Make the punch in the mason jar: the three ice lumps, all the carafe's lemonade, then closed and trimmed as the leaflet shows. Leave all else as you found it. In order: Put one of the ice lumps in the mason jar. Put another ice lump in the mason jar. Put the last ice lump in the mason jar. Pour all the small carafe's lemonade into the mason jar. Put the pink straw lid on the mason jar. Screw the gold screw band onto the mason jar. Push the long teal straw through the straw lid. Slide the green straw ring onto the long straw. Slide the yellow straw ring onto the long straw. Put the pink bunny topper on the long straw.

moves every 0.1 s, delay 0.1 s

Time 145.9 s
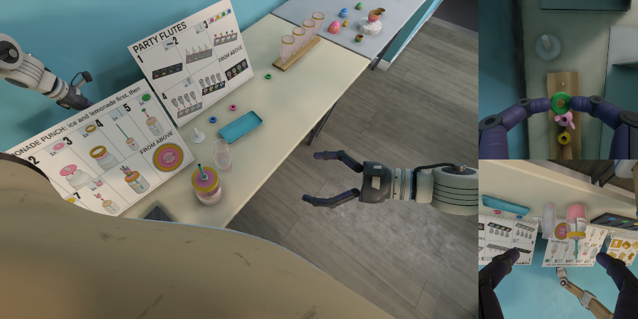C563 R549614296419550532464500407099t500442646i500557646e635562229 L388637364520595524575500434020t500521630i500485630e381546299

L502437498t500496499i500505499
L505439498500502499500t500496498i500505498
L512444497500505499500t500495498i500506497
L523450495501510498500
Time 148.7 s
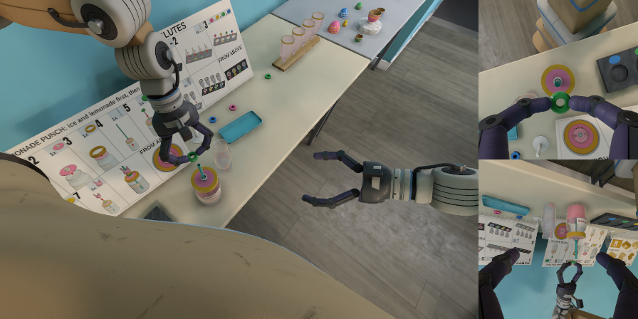C563 R548614296419550532463500407099t500442646i500557646e634562229 L477611307517595474417500445019t500520630i500485631e413532325

hold
hold
hold
L499499499
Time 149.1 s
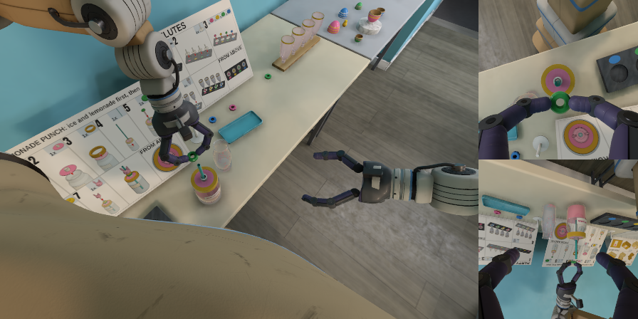C563 R548614296419550532463500407099t500442646i500557646e634562229 L477611307517595474417500445019t500520630i500484631e413532325

hold
hold
L500499497498500498500
L502498495495500496500
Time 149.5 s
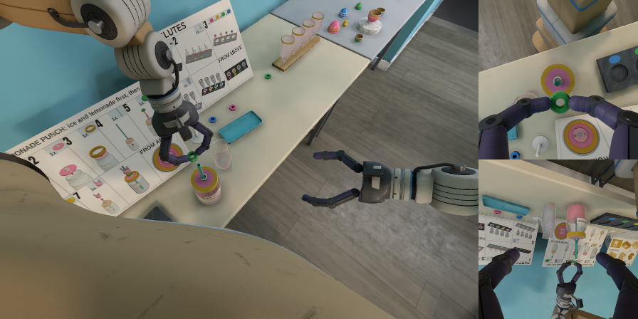C563 R548614296419550532463500407099t500442646i500557646e634562229 L477611307517595474417500445019t500520630i500484631e413532325

L505499493491500494500
L507500491489500493500
L506502492489500493500
L505504493491500494500
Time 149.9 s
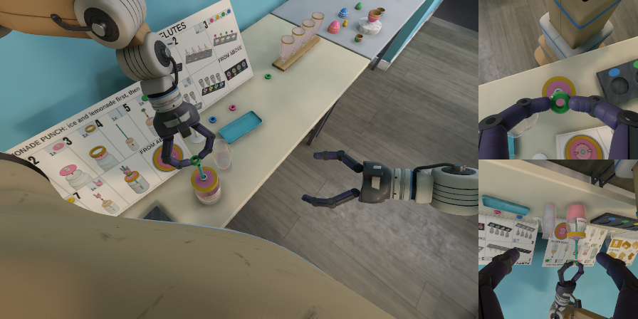C563 R548614296419550532463500407099t500442646i500557646e634562229 L479611304525589462417500445019t500520630i500484631e410535324

L502506495495500496500
L500507498
L500510499
L500512499
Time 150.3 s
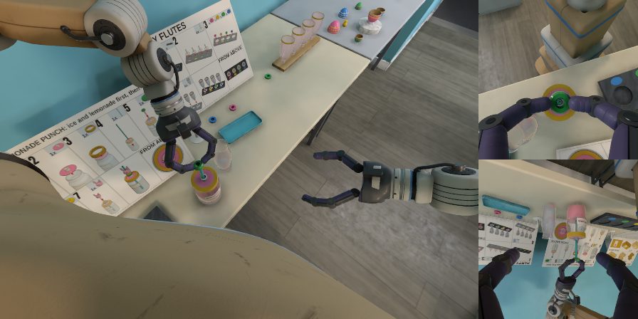C563 R548614296419550532463500407099t500442646i500557646e634562229 L480614302529585456417500445019t500520630i500484631e408538323

L500515499
L500518499
L500521499
L499522499
